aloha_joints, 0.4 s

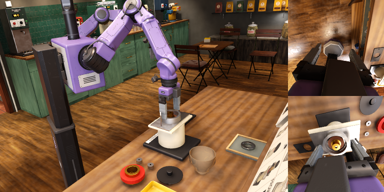R joints 136 1 -64 123 70 -57 -14, 262 -541 172, 0 0 -100, -94 -35 0, 92. L joints 130 -7 29 64 5 -82 55, 586 35 254, 0 0 -100, 0 -100 0, 94. Torso joints 773. Base. Camera -288 -1295 633, 46 81 -38, 85 -52 -8
[2.275, -0.128, 0.504, 1.112, 0.091, -1.437, 0.957, 1.00, 2.375, 0.014, -1.115, 2.147, 1.227, -1.001, -0.244, 0.98, 0.773, 0.000, 0.000, 0.000]

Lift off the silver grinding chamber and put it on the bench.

[2.274, -0.128, 0.504, 1.111, 0.091, -1.438, 0.958, 1.00, 2.350, 0.055, -1.079, 2.147, 1.257, -0.940, -0.297, 0.98, 0.773, 0.000, 0.000, 0.000]
